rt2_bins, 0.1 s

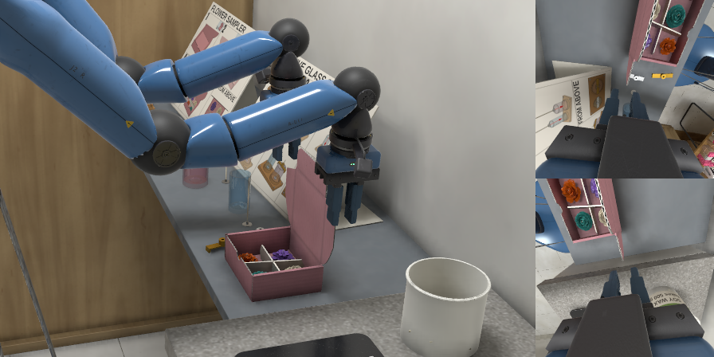R 639 -126 186, 0 5 -100, 99 14 0, 22. L 602 145 187, 2 -5 -100, -99 -15 -1, 22. Base. Camera 220 -1407 848, 20 89 -41, 98 -20 5

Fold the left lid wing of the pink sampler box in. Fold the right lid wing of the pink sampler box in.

0 128 128 128 128 128 128 196 128 128 128 128 128 128 195 128 128 128
